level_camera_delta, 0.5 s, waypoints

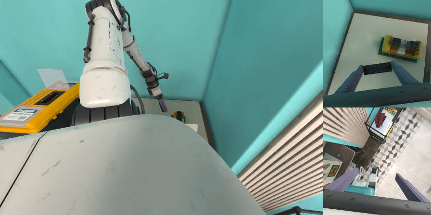R 303 188 -145, 0 100 0, 29 0 -96, 128. L 11 492 615, 33 94 9, 25 0 -97, 95. Base. Head 73 40. Camera 607, 0 64 77, 100 0 0

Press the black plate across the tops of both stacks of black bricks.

R500500500500500500500 L590480416500538500490 B500500500
